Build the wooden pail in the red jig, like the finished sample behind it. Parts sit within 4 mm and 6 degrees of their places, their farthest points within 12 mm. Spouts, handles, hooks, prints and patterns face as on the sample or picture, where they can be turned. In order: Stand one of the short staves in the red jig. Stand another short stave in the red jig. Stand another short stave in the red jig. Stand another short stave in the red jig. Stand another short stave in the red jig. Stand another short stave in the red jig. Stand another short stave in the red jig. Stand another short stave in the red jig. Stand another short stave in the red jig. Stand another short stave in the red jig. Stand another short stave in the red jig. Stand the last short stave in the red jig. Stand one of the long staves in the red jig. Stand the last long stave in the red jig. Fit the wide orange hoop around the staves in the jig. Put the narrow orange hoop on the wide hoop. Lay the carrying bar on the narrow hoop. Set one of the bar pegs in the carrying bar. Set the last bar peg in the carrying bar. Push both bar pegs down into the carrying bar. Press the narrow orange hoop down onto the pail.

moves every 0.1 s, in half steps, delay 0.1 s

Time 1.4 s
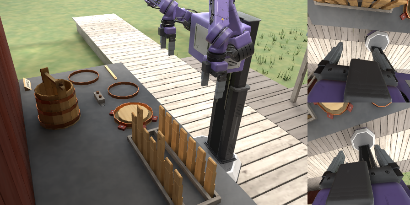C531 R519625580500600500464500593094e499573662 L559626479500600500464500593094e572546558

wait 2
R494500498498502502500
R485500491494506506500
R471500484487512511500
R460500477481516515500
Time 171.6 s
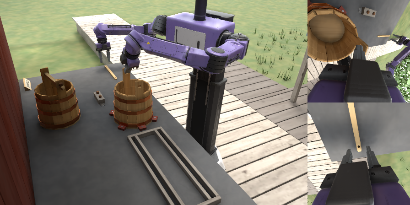C531 R416690690510598481411501454045e492638716 L470639548477585547461448576000e565605508

R500508500
hold
hold
hold
R500510500500500500495 L498500504
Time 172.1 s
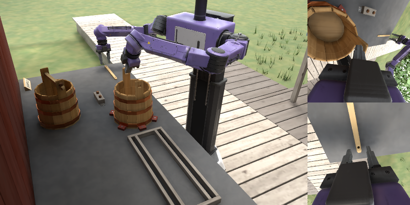C531 R416691690510598481411500454045e493638716 L471639549477585547461448576000e565605508

R500522500500500500490 L497500508500498502500
R500530500 L495498512
R500530500 L495498514
R500520500 L495500514
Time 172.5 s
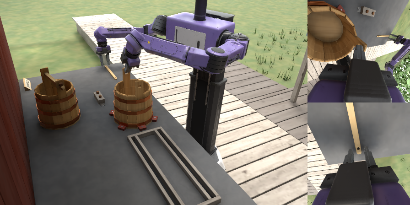C531 R416695690510598481411501454035e493640715 L470638550476585546461448576000e564605508

L495500512
hold
hold
hold
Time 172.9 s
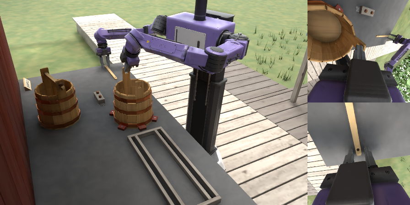C531 R416696690510598481411501454035e493640715 L469638552476585546461448576000e564605509

R500500500500500500465
hold
hold
hold
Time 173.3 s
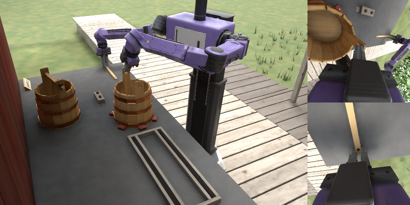C531 R416696690510598481411501455015e493640715 L469638552476585546461448576000e564605509

R500494500
R500484500
R502466494e502494504
R506448480
R513436457
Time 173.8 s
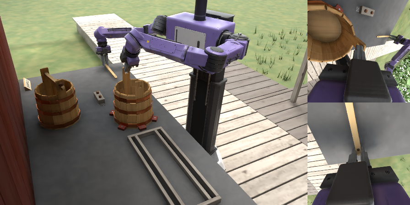C531 R416691688510598481411500455015e493639716 L469638552476585546461448576000e564605509

R522432429
R527434408498500500500
R530434398e486472505
R532434394e476472500
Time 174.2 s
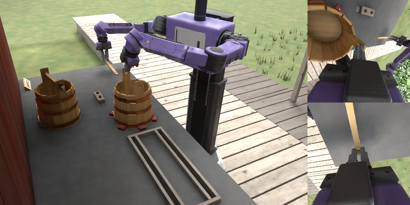C531 R421678672509598481411500455015e492633718 L469638552476585546461448576000e563605509

R533434392e468470497
R533436390e460468495
R531434390
R531434392
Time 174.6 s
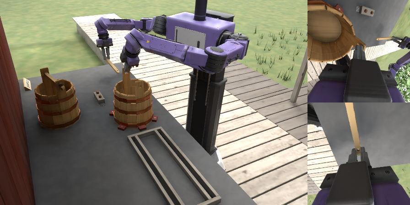C531 R427666652509598481411500455015e485627717 L469638552476585546461448576000e564605509

R531434392
R533434392
R533434392
R533434392
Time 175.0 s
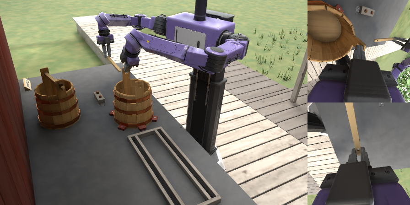C531 R432655635509598481411500455015e473620712 L469638552476585546461448576000e564605509

R533434392
R532444396
R534458406
R530474424
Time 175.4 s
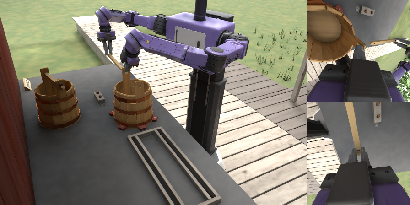C531 R438644614509598482411500455015e460613702 L469638552476585546461448576000e564605509

R524488448
R515496469
hold
hold
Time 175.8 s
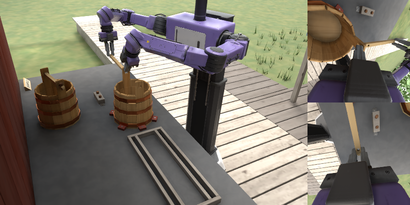C531 R441643608510598481411500455015e456611698 L469638552476585546461448576000e564605509

hold
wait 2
R501498492
R503496484500498500500
R508496475
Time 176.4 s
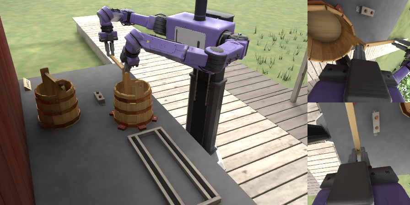C531 R441643607510598481411500454015e455610697 L469638552476585546461448576000e564605509

R515498465
R526500450
R535500435
R542500423
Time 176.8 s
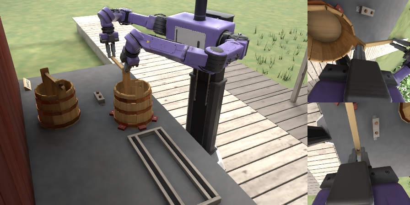C531 R445643599510598481411500454015e451607690 L469638552476585546461448576000e564605509

R545500417
R545500413
R545500413
R545500419
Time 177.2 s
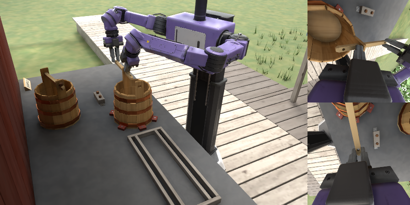C531 R453643584510598482411500454015e445602677 L469638552476585546461448576000e564605509

R540500429
R530500446
R519500463
hold
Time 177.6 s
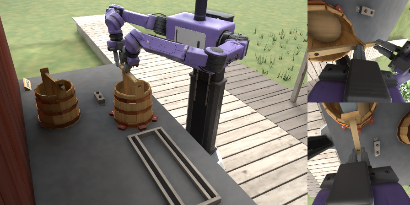C531 R459643573510598481411500454015e442598666 L469638552476585546461448576000e564605509

R502498494
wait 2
R500500500
R502500500
R504500494500500498500e497508492
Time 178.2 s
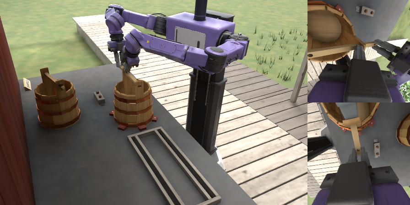C531 R459643572510598481411500454015e442597665 L469638552476585546461448576000e564605509

R509500487e497502484
R512500477e496498474
R516500469e497494466
R521498460
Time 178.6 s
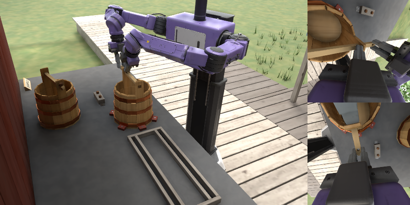C531 R461643568510598481411501454015e442597661 L469638552476585546461448576000e564605509

R524500456
R521500462
R516500471
hold
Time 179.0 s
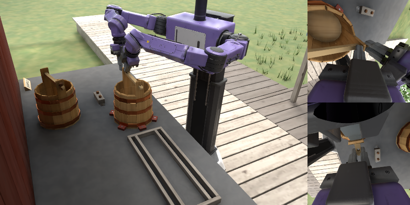C531 R465643561510598482411501454015e441596653 L469638552476585547461448576000e564605509

R504498494
hold
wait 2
R500500500500498500517 L502494496
R500498502 L507484489
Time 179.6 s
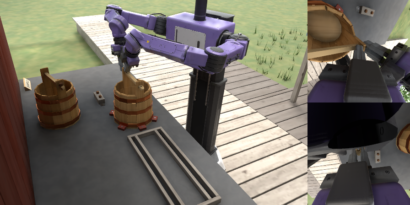C531 R465643560510598481411501454015e441595652 L469638552476585546461448576000e564605509

R500490502 L514466475
R500478502 L527456462498500500500e523480488
R497468510 L548458448494500496500e538478481
R496466522502502502500 L569468437489500493500e554478474
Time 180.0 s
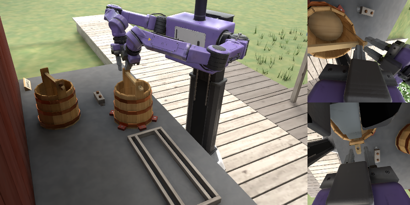C531 R465641561511598481412501453032e442594653 L472633547476586546461448576000e568602506

R489484541504502502500 L590480433483500491500e571476470
R483510561506500502500 L600490432479500488500e581476470
R470540578508500505500 L606496432477500486500e584474475
R457562585510500505500 L606496430475500486500e582474480
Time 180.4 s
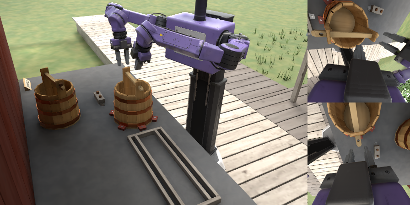C531 R463639569509598483411500454032e442595661 L488629535480591537458459581000e582597501

R442578576511500507500 L608496430475500486500e583478485
R431588559512500505500 L608496428475502486500e583482489
R423592534511500507500 L608496428477500484500e583486493
R417592511511502507500 L608496426477500484500e585488497
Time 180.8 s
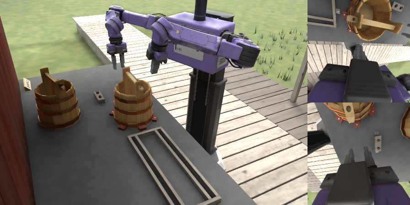C531 R452653582506599490411500454032e443603671 L507628522487597522456475586000e597594498

R415586483511500507500 L608496428477500486500e584490501
R415578461511500507500 L606496430477502486500e580492504
R424570444509500507500 L593496437479502486500e570494508
R435564439507502507500 L579496446483500489500e557496509
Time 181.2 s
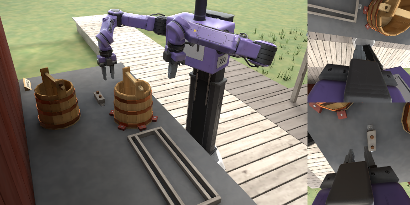C531 R437669579502600497411501454032e440606662 L526627509495600508455490589000e612593499

R456566450506502504500 L557498462487500491500e540498507
R474566468 L538498477
R489558485 L519498489494500496500
R496540494
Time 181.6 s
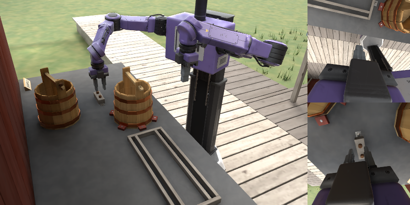C531 R429681571501600501411501455032e440609652 L536627503499600501455499589000e618593500

R500520498
hold
hold
hold
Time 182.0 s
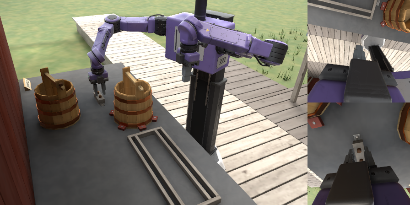C531 R429685571500600500411500455032e440610651 L536627503500600500454500589000e618593500

R500510500
R500522500
R500530502
R500528500
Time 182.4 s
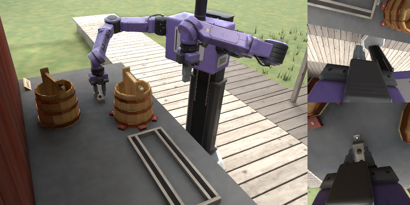C531 R429688571500600500411500455032e440611651 L536627503500600500454500589000e618593500

R500518500
hold
hold
hold
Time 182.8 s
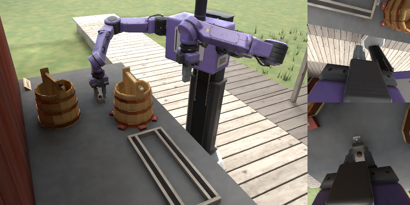C531 R429690571500600500411500455032e440612650 L536627503500600500454500589000e618593500

R500500500500498500468
hold
R500500500500500500500
hold
R500494500
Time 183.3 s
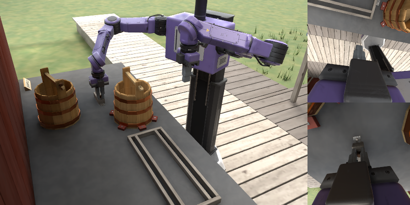C531 R429690571500600500411500454015e440612650 L536627503500600500454500589000e618593500

R500482500e502500504
R502460500e501492510
R504434498e500482506
R515412487
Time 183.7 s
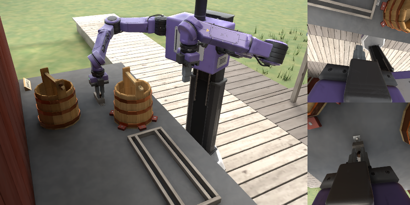C531 R429684571500600500411500455015e440610652 L536627503500600500454500589000e618592500

R533398468
R550396452
R559394442e508452450
R561396439e512452445
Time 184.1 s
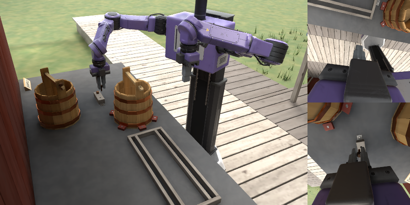C531 R435668565500600500411500455015e440602647 L536627503500600500454500589000e618592500

R563398439e517450441
R563396439e521448439
R563396441e525446438
R565400439e531446436
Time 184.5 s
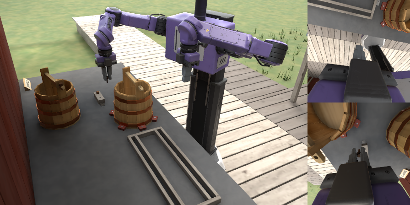C531 R448647552500600500411500455015e444593636 L536627503500600500454500589000e618593500

R567406435e538446431
R574416428e546452423
R578428422e553460418
R587446417e561468413
